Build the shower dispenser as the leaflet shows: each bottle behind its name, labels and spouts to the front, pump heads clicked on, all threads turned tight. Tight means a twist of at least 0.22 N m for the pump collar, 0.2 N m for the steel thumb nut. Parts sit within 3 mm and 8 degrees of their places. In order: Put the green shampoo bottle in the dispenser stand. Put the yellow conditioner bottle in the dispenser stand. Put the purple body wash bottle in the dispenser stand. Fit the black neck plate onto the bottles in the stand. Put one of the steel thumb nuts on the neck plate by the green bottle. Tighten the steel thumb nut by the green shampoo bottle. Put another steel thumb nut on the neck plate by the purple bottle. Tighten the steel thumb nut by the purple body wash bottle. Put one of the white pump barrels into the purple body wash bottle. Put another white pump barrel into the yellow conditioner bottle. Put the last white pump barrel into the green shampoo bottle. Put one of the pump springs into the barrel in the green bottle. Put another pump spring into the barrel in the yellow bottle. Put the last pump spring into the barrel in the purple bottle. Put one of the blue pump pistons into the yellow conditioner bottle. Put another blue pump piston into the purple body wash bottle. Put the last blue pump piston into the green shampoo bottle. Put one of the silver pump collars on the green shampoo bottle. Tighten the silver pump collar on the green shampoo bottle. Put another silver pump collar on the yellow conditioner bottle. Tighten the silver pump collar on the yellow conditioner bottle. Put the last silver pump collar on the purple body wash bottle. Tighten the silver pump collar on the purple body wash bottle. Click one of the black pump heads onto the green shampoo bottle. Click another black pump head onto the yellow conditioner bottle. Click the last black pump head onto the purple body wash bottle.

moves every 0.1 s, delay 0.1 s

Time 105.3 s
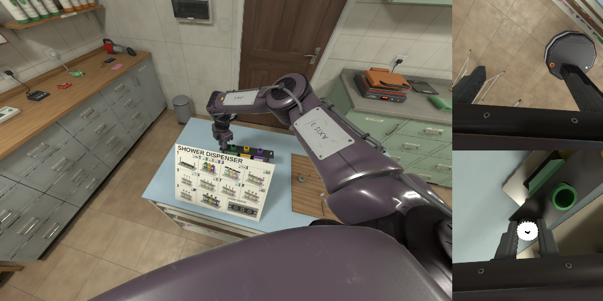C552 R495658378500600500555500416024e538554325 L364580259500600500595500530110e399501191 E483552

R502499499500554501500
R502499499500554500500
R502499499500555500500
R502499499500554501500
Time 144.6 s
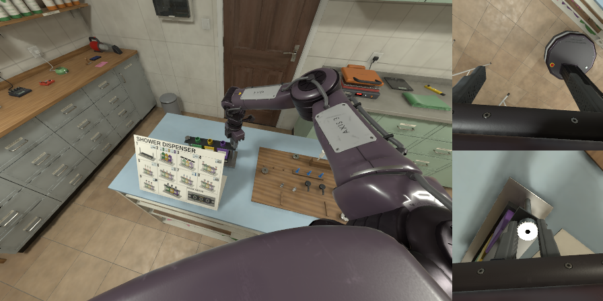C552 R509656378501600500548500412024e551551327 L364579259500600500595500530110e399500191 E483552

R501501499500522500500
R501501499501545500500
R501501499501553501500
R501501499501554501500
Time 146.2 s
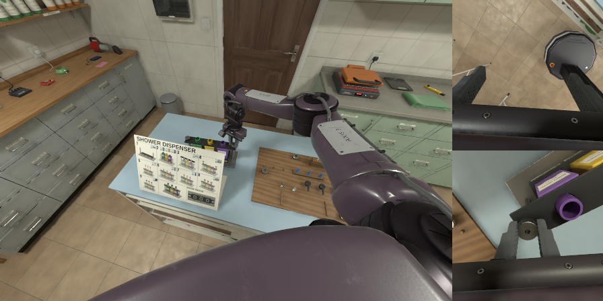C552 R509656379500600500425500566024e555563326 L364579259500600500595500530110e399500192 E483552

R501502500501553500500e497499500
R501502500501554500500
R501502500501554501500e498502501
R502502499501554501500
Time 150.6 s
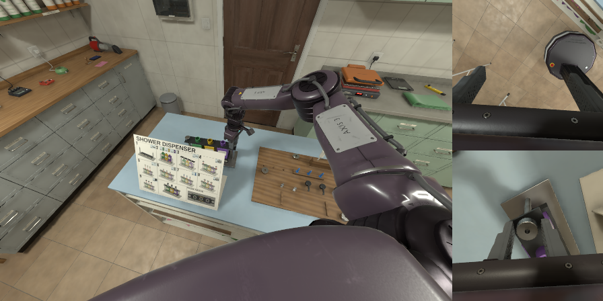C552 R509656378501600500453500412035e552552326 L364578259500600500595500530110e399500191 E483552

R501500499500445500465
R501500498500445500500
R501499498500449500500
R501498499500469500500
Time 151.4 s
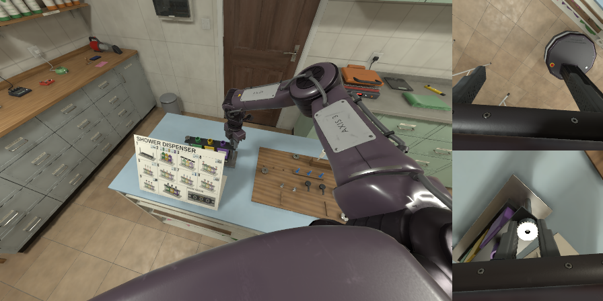C552 R509657378500600500559500420024e550548326 L364578259500600500595500530110e399500191 E483552

hold
R501499500500523500500
R501499500500546500500
R501499500500554500500
R502499499500555500500
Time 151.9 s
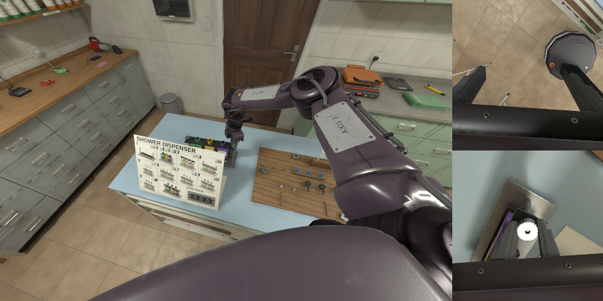C552 R509657378500600500529500404024e551551327 L364578259500600500595500530110e399500191 E483552

R502499499500555500500
R502499499500555500500
R501499499501554500500
R501499499501554500500
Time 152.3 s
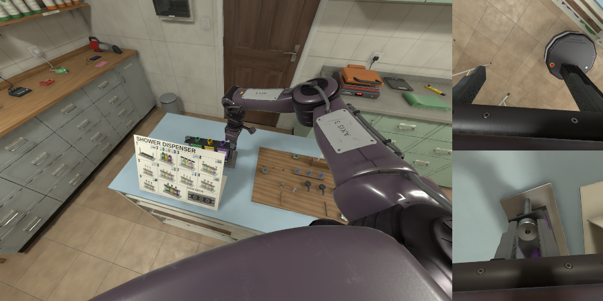C552 R509657378500600500448500414024e554556326 L364579259500600500595500530110e399500191 E483552

R501499499500554500500
R501499499500553500500
R501499499501553500500
R501499499501554500500e497506500
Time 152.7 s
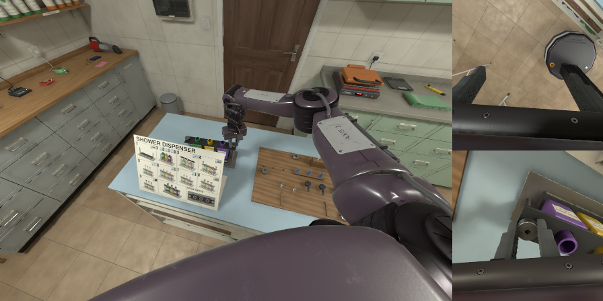C552 R509657378500600500401500490024e555562326 L364578259500600500595500530110e399500191 E483552

R501499499500554500500
R501499499500553500500e496502499
R501499499501554500500e496498501
R501499499501554500500
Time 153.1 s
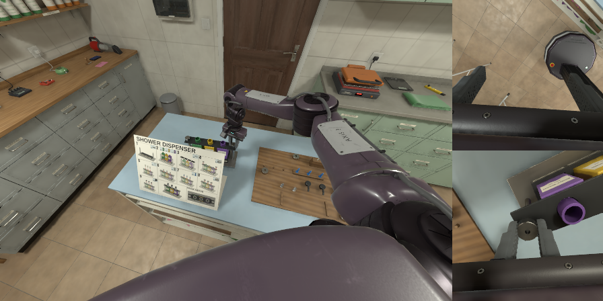C552 R509657378500600500425500566024e555563326 L364578259500600500595500530110e399500191 E483552

R501499499500554500500e495500500
R501499499500554500500e495497500
R501499499501554500500
R501499499500554500500e495501500
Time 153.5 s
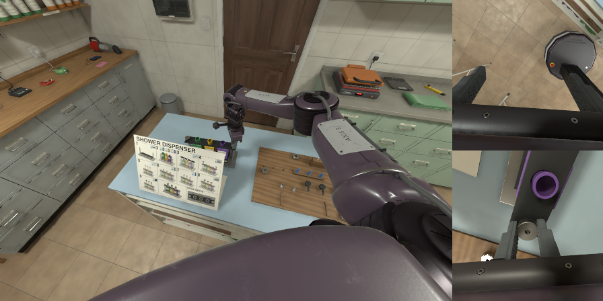C552 R509657378500600500488500599024e555563326 L364578259500600500595500530110e399500191 E483552

R501499499500554500500
R501499500501554500500e496500500
R501499500501554500500e495498501
R501499500501554500500
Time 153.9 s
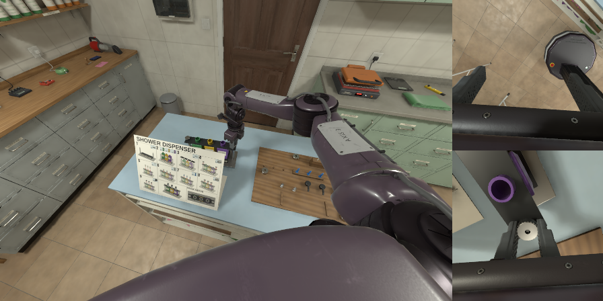C552 R509657378500600500565500576024e555563326 L364579259500600500595500530110e399500191 E483552

R501499500501554500500e497501500
R501499500501554500511
R501499500501554500500
R501499500501550500500e497507499
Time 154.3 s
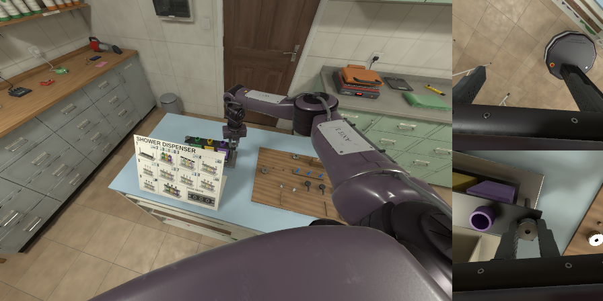C552 R509657378500600500600500503024e555564326 L364579259500600500595500530110e399500191 E483552

R501499500501531500500
hold
R502500498500501500500
hold
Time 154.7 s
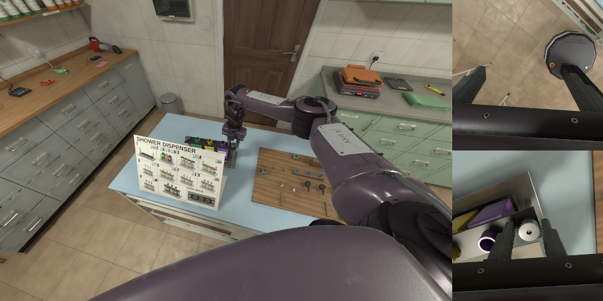C552 R509657378501600500590500456035e556566325 L364579259500600500595500530110e399500191 E483552

hold
hold
R501499499500477500500
R501499498500454500500
R501499499500446500500
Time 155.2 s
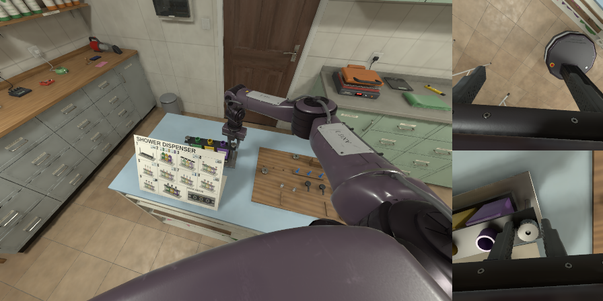C552 R509657378501600500598499479035e556565325 L364579259500600500595500530110e399500191 E483552

R502499499500446500500e493489503
R501499498500445500500
R502499499500445500500
R502499499499446500500
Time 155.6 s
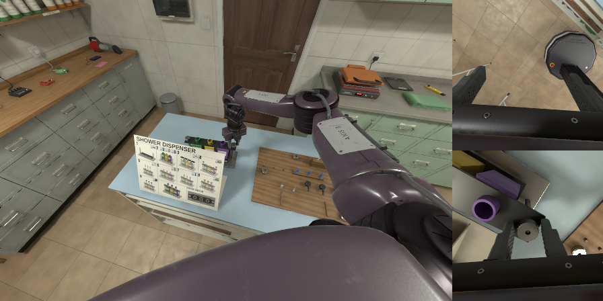C552 R509657378501600501581499559035e555560326 L364579259500600500595500530110e399500191 E483552

R501499499500446500500
R501499499500446500500e492489501
R502499499500446500500
R502499499500446500500
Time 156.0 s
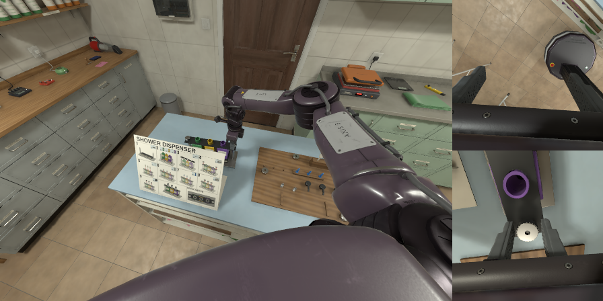C552 R509657378500600500521500598035e554556326 L364579259500600500595500530110e399500191 E483552

R502500498500446500500
R501499499500445500500e494497501
R501499499500445500500
R502499499500446500500e497501501
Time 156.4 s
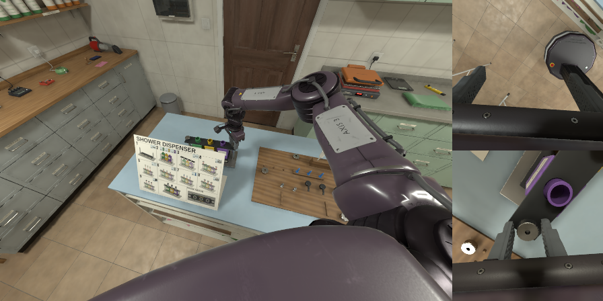C552 R509657378500600500441500581035e552552327 L364578259500600500595500530110e399500191 E483552

R502499499500446500500e498504501
R502500499500446500500e498505501
R501500499500445500500e496503500
R501500499500445500500e496503500
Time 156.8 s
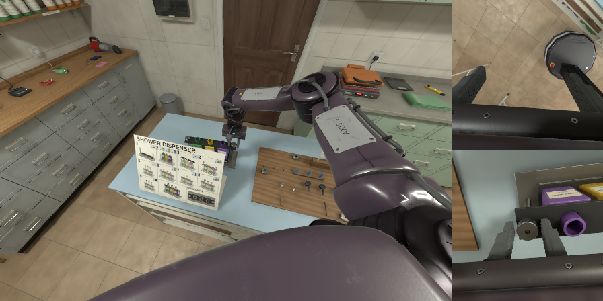C552 R509657378501600500400501500035e552553326 L364579259500600500595500530110e399500191 E483552

R501499499500446500500e497503501
R502499499500446500500
R502499499500446500500e497501501
R501498499500446500500e498504501
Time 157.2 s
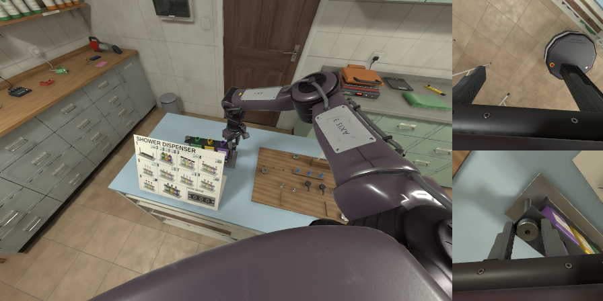C552 R509657378501600500426501433035e552552326 L364578259500600500595500530110e399500191 E483552

R502500498499445500500e496504500
R502499499499445500500e495503500
R501499499500446500465
R501500499500446500500e493496500
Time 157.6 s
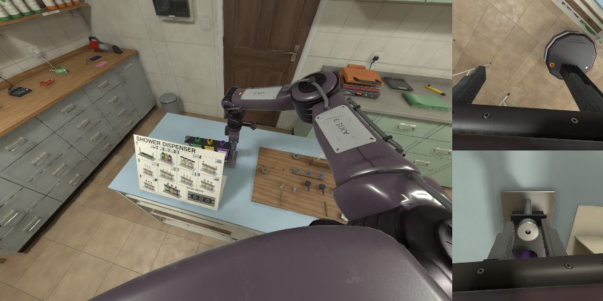C552 R509657378501600500511500401035e552552326 L364578259500600500595500530110e399500191 E483552

R501499499500449500500
R501499498500469500500
R502499499500490500500
hold
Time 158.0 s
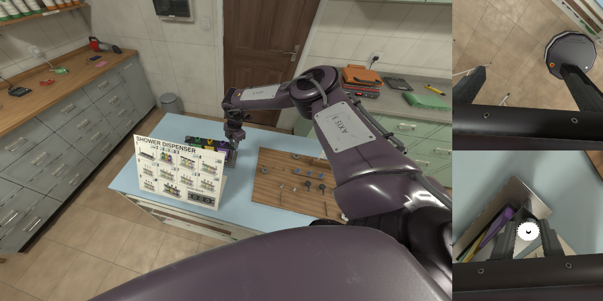C552 R509657378501600500563500422025e551549326 L364578259500600500595500530110e399500191 E483552

hold
hold
hold
R501500500500523501500
R501500500500546501500
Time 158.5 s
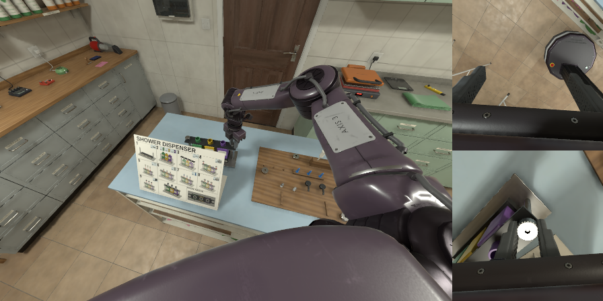C552 R509657378501600500561500421024e551549327 L364578259500600500595500530110e399500191 E483552

R501500500500555500500
R501500500501556500500
R502500499501555501500
R502500499501555501500
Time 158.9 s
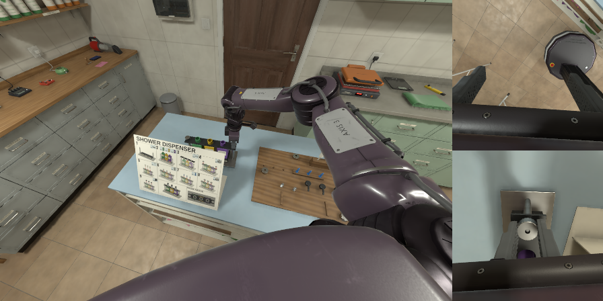C552 R509657378501600500483500401024e553555327 L364578259500600500595500530110e399500191 E483552

R502500499501555500500
R501500499500555500500
R501500499500554500500
R501500499501554500500
